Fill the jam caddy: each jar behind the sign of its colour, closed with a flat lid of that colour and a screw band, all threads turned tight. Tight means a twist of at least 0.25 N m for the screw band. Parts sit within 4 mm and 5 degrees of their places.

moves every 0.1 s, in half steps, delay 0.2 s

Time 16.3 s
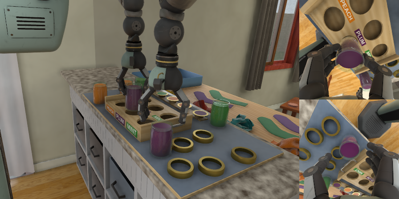C519 R515565403500600499403500523091t500445645i523553647m500553647r477553647e534461340 L490564460502600498600498493061t500541645i523470647m500462647r477470647e457459519

hold
hold
L495496503
hold
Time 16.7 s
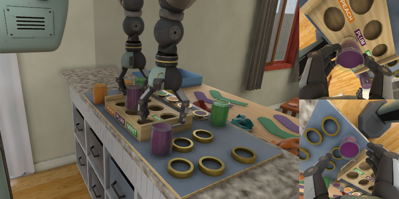C519 R515565403500600499403500523091t500445645i523553647m500553647r477553647e534461340 L490564460502600498600498493061t500541645i523470647m500462647r477470647e457459519

hold
L496496501
hold
hold
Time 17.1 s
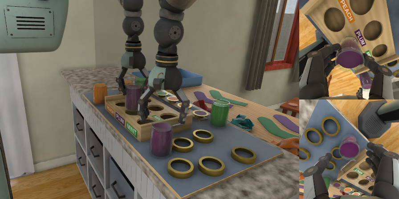C519 R515565403500600499403500523091t500445645i523553647m500553647r477553647e534461340 L490564460502600498600498493061t500541645i523470647m500462647r477470647e457459520

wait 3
R496524501502500500500t500504500i500497500m500497500r500497500 L498506498498500498500
R496550501t500508500i500493500m500493500r500493500 L498518498
R498554500t500511500i500490500m500490500r500490500e507548504 L498528498498500498500
R498542502t500510500i500489500m500489500r500489500e506538501 L498534498
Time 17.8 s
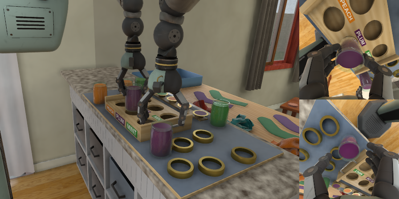C519 R514569403500600500403500523088t500446645i523552647m500552647r477552647e534462340 L490565460503600497600497493061t500541645i523470647m500462647r477470647e457459520

R498522500t500507500i500489500m500489500r500489500 L496532499
Rt500505500i500489500m500489500r500489500 L496524501
R496498501t500506500i500488500m500501500r500488500 L496514501
Rt500507500i500495500m500502500r500495500 L496508499
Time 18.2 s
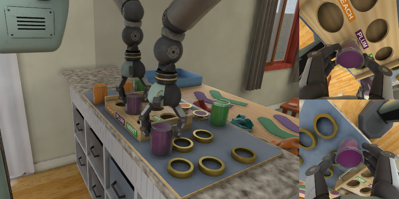C519 R515576403500600500403500523066t500457645i523537647m500540647r477537647e535470341 L490574460503600497600496493061t500541645i523470647m500462647r477470647e458466520

Rt500499500i500495500r500495500
Rt500506499i500497499m500496499r500497499 L498500502
Rt500518497i500491498m500489499r500491498
Rt500529493i500485497m500483498r500485497
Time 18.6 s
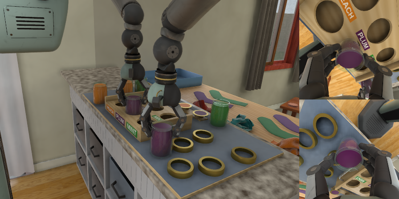C519 R515576403500600500403500523065t500458645i523532647m500541647r477532647e535470341 L490575460503600497600496493061t500541645i523470646m500462647r477470647e459467519

Rt500531492i500484496m500484498r500484496
Rt500532491i500483496m500482497r500482496
R495496503
R495496505
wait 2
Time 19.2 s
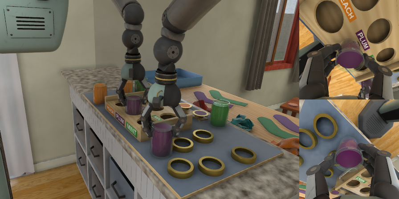C519 R515576403500600500403500523061t500460645i523531646m500538646r477531647e536470342 L490575460503600497600497493061t500541645i523470646m500462647r477470647e459466519

hold
R496484499 L496504501t500484498i500508499m500512499r500508499
R496470499 L496506501t500501500i500501500m500501500r500501500
R498446502500502498500 Li500499500m500499500r500499500
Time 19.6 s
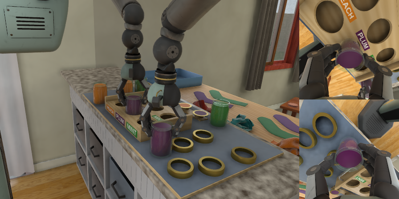C519 R514576403500600500403500523061t500460645i523531646m500538646r477531647e536469342 L490575460503600497600497493061t500541645i523470646m500462647r477470647e459467519

R497424505
R497412522500506500500 Lt500499500i500499500m500499500r500499500
R497416542500508500500e501446533 L498498502t500499500i500498500m500499500r500499500
R495438569498508500500 L498488502t500504500i500494500m500495500r500494500
